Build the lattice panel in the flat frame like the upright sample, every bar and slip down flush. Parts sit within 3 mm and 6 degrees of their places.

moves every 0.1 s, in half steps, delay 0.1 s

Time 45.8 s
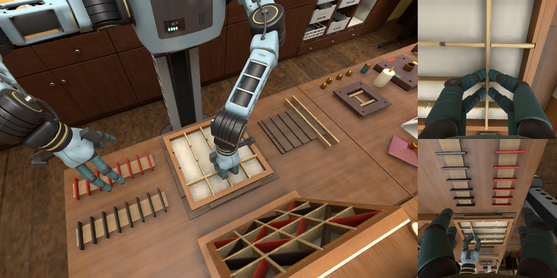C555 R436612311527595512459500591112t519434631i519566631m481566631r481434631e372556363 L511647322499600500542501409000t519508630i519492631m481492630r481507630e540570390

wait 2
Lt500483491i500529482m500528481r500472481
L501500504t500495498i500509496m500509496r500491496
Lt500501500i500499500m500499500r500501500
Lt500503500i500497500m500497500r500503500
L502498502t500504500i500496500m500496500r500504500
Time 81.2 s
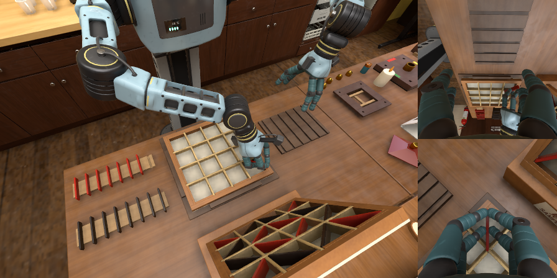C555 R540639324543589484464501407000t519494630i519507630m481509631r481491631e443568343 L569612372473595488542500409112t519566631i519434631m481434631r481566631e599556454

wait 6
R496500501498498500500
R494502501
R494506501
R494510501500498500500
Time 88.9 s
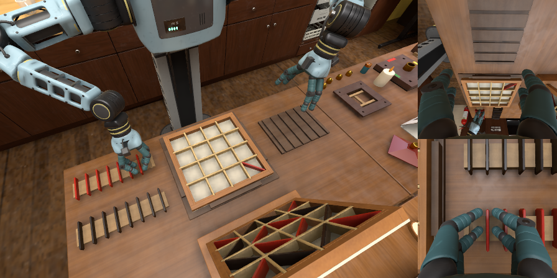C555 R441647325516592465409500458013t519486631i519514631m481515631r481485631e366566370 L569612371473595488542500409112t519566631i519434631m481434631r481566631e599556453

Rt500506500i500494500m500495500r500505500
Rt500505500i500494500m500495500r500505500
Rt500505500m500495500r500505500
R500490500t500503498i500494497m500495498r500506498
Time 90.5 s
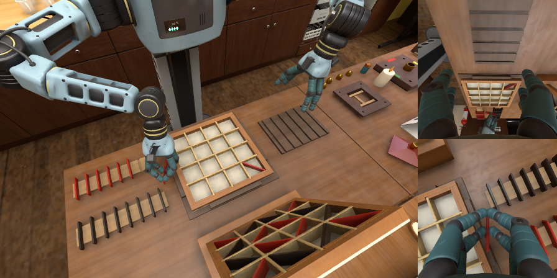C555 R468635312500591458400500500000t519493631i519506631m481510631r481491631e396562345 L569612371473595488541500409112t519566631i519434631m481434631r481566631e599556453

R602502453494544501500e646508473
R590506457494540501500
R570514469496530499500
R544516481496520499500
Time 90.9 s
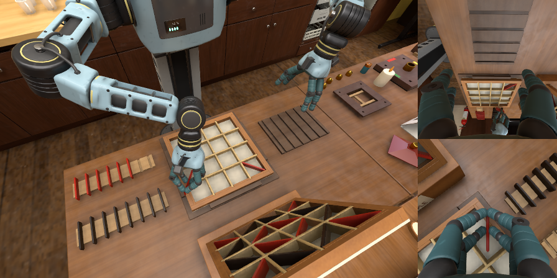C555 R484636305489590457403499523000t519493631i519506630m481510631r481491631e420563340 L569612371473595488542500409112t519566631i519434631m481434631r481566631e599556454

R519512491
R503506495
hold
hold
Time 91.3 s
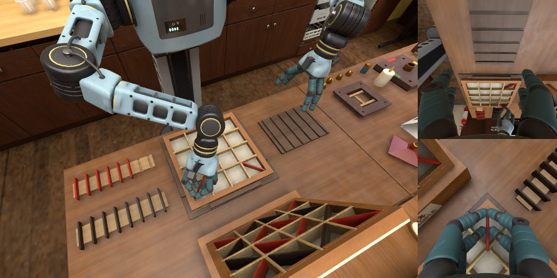C555 R492638301484589457406500535000t519493631i519506630m481510631r481491631e429566340 L569612371473595488541500409112t519566631i519434631m481434631r481566631e599556454

hold
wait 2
R496498499
hold
hold
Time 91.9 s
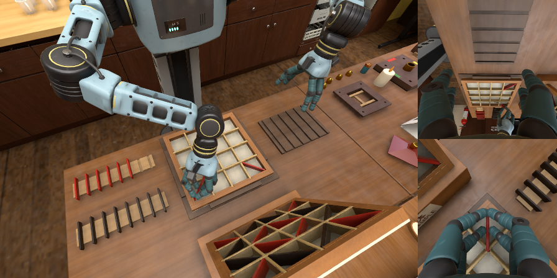C555 R492638301484589457406500535000t519493631i519506630m481510631r481491631e429566340 L569612371473595488541500409112t519566631i519434631m481434631r481566631e599556454

hold
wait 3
R496502503499500496500
R497506505497498492500
R497510507496498490500
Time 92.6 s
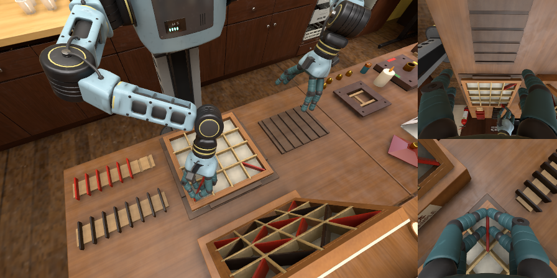C555 R491638301485589456406501535000t519493631i519506630m481510631r481491631e428566340 L569612371473595488541500409112t519566631i519434631m481434631r481566631e599556454

R497512507497498492500
R497512505
R499508504
R501504506
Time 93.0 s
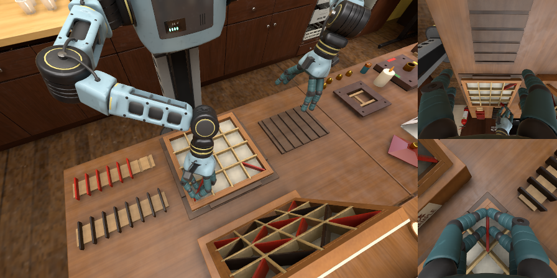C555 R491640302489588455406505534000t519493631i519506630m481510631r481491631e426567340 L569612371473595488541500409112t519566631i519434631m481434631r481566631e599556454

R501506506502500500500
R499510504504500497500
R498512500506500497500
R496512499508500497500
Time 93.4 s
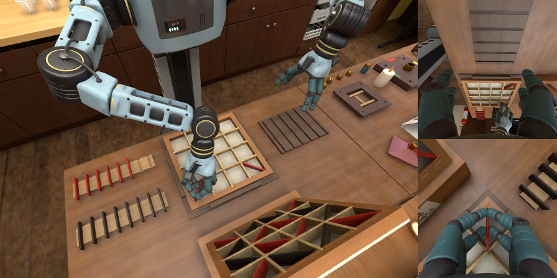C555 R492642302489589456406505534000t519493631i519506630m481510631r481491631e426567340 L569612371473595488541500409112t519566631i519434631m481434631r481566631e599556454

R496512499508500497500
R498512498506500497500
R498512498506500497500
R498510500506498497500
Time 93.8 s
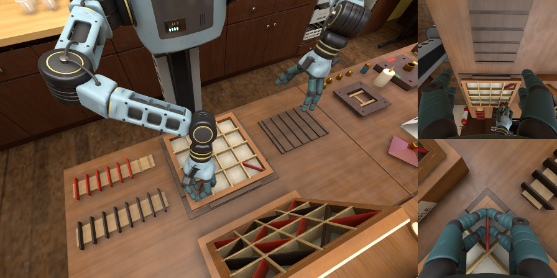C555 R491644302491591460406505534000t519493631i519506630m481510631r481491631e426569340 L569612371473595488541500409112t519566631i519434631m481434631r481566631e599556454

hold
R498502500
R498500500500500500500
hold
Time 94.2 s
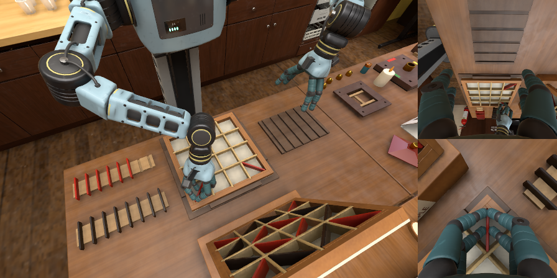C555 R491645302492592462406506533000t519493631i519506630m481510630r481491631e425569340 L569612371473595488542500409112t519566631i519434631m481434631r481566631e599556454

hold
Ri500497499m500496499r500504499
R498496500t500497500i500502500m500500499r500500499
R498486500t500493500i500507500m500504500r500495500
R494472503t500491500i500509500m500506500r500494500
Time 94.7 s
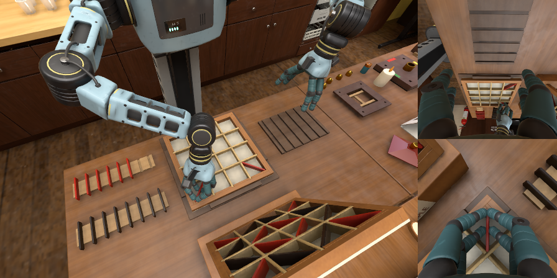C555 R491645301492592462406505534000t519492631i519507631m481510630r481490631e425569340 L569612371473595488541500409112t519566631i519434631m481434631r481566631e599556454

R479458509500494500500t500494501m500505501r500494501
R456454517500484502500
R425464526500472502500r500499500
R400480534500464502500
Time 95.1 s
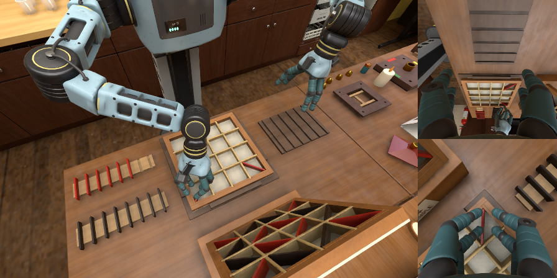C555 R487639303493592461404505529015t519485631i519515631m481515631r481484631e421566340 L569612371473595488541500409112t519566631i519434631m481434631r481566631e599556454

R385494539503458504500
R379498542503456504500
R379500543503456504500
R379500543501456504500
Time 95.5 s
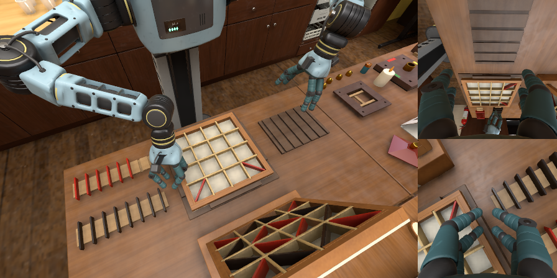C555 R471637308500592461400504508015t519485631i519516631m481515631r481485631e399564344 L569612371473595488541500409112t519566631i519434631m481434631r481566631e599557454

R379500543501454504500
R379502543501454504500
R381504543501454504500
R385508541499458504500
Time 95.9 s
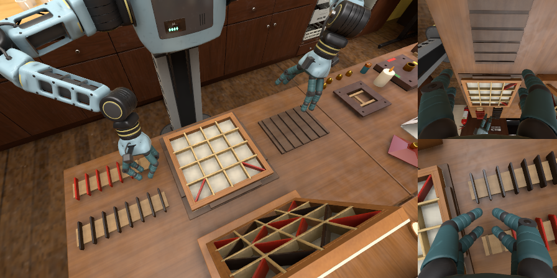C555 R451637316509592462402502481015t519485631i519516631m481515631r481485631e376564359 L569612371473595488541500409112t519566631i519434631m481434631r481566631e599557454

R410520533499466504500
R437530522500478502500
R469526511500488502500
R486514504
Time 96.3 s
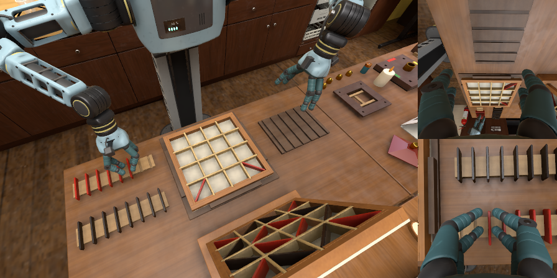C555 R434641322516592464409500460015t519485631i519516631m481515631r481485631e362566377 L569612372473595488542500409112t519566631i519434631m481434631r481566631e599556453

hold
hold
hold
hold
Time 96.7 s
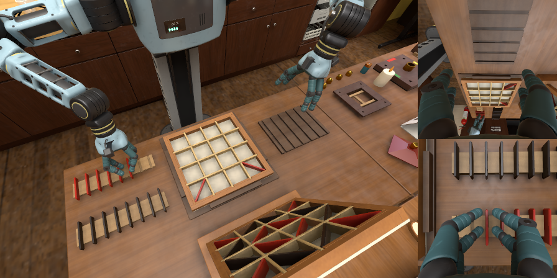C555 R433642322516592464409500458015t519485631i519516631m481515631r481485631e362566378 L569612371473595488541500409112t519566631i519434631m481434631r481566631e599556453

R500500502
R502500502
hold
hold
hold
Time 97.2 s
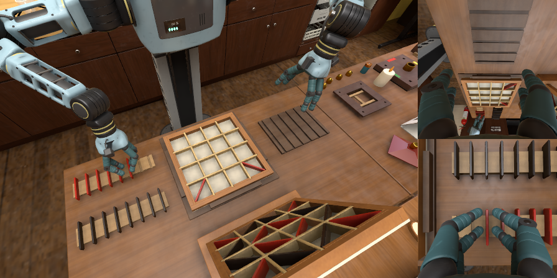C555 R433642322516592464409500459015t519485631i519516631m481515631r481485631e362566378 L569612371473595488541500409112t519566631i519434631m481434631r481566631e599556453

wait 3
R500512502
R500524502
R500530502
R500524502
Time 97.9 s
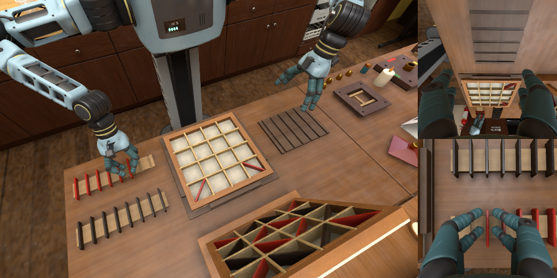C555 R434644322516592465409500459015t519485631i519516631m481515631r481485631e362567377 L569612371473595488541500409112t519566631i519434631m481434631r481566631e599556453

R498514502
hold
hold
hold
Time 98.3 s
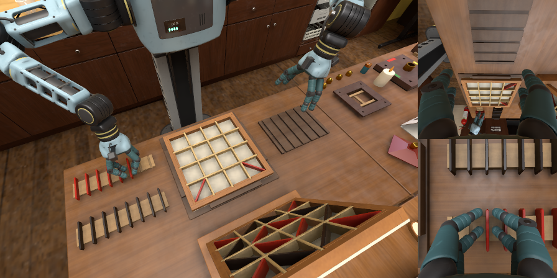C555 R434647322516592464409500459015t519485631i519516631m481515631r481485631e363567376 L569612371473595488541500409112t519566631i519434631m481434631r481566631e599556453

R500500502t500506500i500496501m500495500r500505500
hold
Rt500506499i500496500m500494500r500505500
Rt500506500i500494500m500494500r500505500
Rt500506500i500494500m500494500r500505500
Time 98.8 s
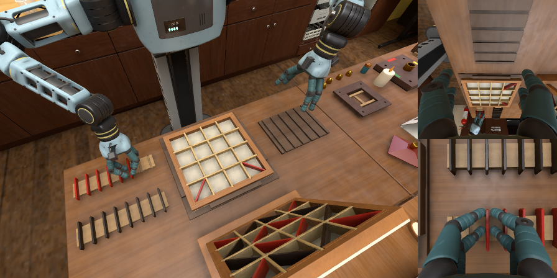C555 R434647322516592464409500459006t519490631i519512631m481512631r481489631e363567376 L569612371473595488541500409112t519566631i519434631m481434631r481566631e599556453

Rm500499500r500501500
R500498502t500501499m500497499r500502499
R500484502t500507496i500489494m500487494r500512494
R502464502t500503498i500495497m500493497r500507497
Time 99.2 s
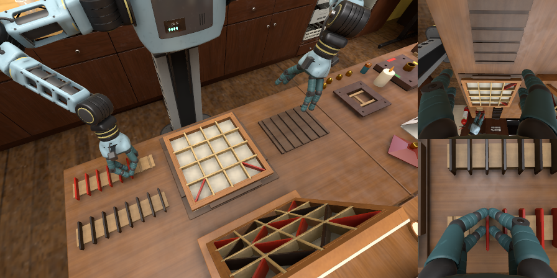C555 R434647322516592464409500459000t519495632i519509632m481510632r481490632e363567376 L569612371473595488541500409112t519566631i519434631m481434631r481566631e599556453

R511446502500502500500t500506498i500492496m500489496r500510496
R527438504500508498500t500503499i500496498m500494497r500506498
R560450507498516498500
R591466510498526498500e558488408
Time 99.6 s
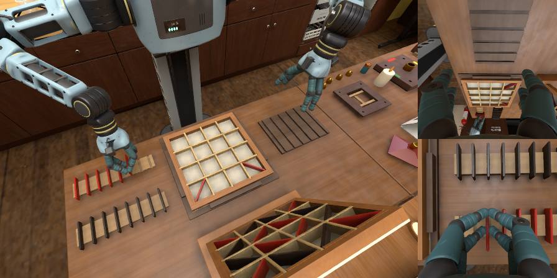C555 R435641322516592464409500459000t519495631i519508631m481509632r481491631e362566377 L569612371473595488541500409112t519566631i519434631m481434631r481566631e599556453

R613482512496530501500t500502499i500496498m500494498e588482381
R622492513496534501500e612480375
R624496515496534499500e629486382
R624498515496534499500t500502499e642492398
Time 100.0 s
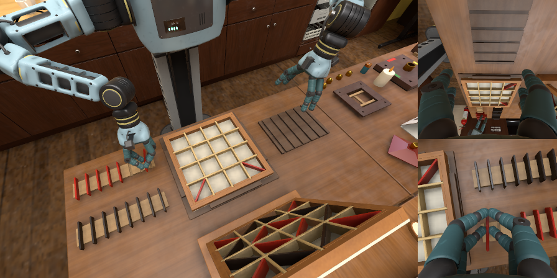C555 R452635324509591461403499475000t519495631i519508631m481509631r481491631e375564360 L569612371473595488542500409112t519566631i519434631m481434631r481566631e599556453

R624498517496534499500e648500414
R624498515496534499500e655502433
R624498517496534499500
R624498515496534499500
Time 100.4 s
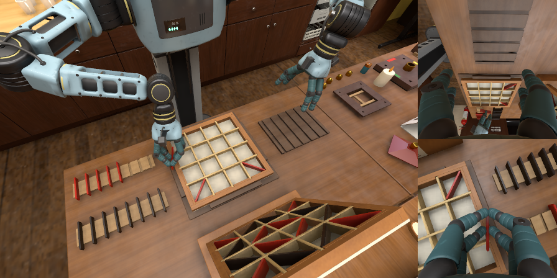C555 R473635325501591458400499496000t519495631i519508631m481509632r481491631e400563344 L569612371473595488542500409112t519566631i519434631m481434631r481566631e599556453

R624498515496534499500
R624500515496534499500t500501499
R624500515496534499500
R618504516496532499500
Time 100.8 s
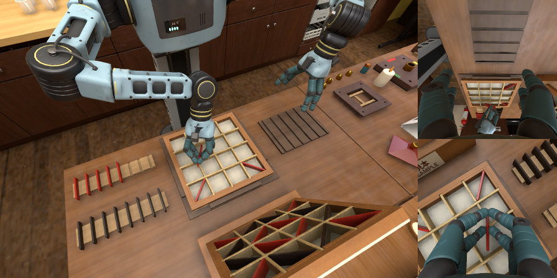C555 R495635327492590456401499517000t519495631i519508631m481509632r481491631e426565340 L569612371473595488542500409112t519566631i519434631m481434631r481566631e599556453

R595510513496526499500t500502499i500497498
R566518510498518498500
R533516503
R512510500i500497499
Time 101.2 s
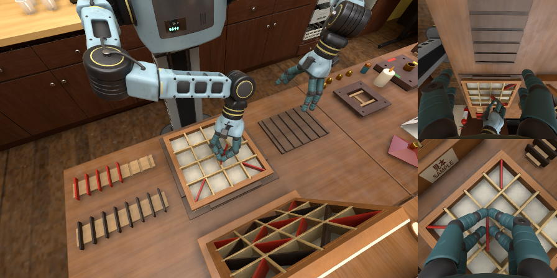C555 R512637330484589457406499534000t519495630i519508630m481509632r481491631e447569344 L570612372473595488542500409112t519566631i519434631m481434631r481566631e599556454

hold
hold
hold
hold
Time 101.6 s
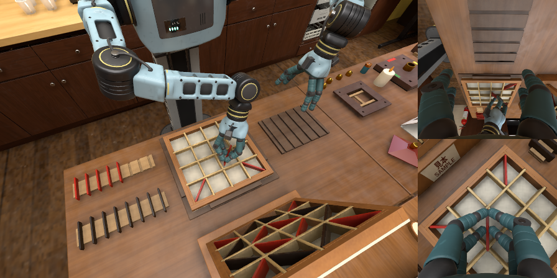C555 R514638330484589457406500535000t519495630i519508630m481509632r481491631e449570345 L569612371473595488541500409112t519566631i519434631m481434631r481566631e599556453

hold
R496498499i500496499
R494498499
hold
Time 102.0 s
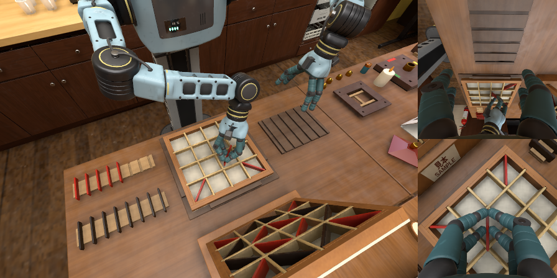C555 R514638329484589457406500534000t519495630i519508631m481509632r481491631e449570345 L569612371473595488542500409112t519566631i519434631m481434631r481566631e599556454

hold
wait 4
R498502500
R498506500500502498500
R498510500
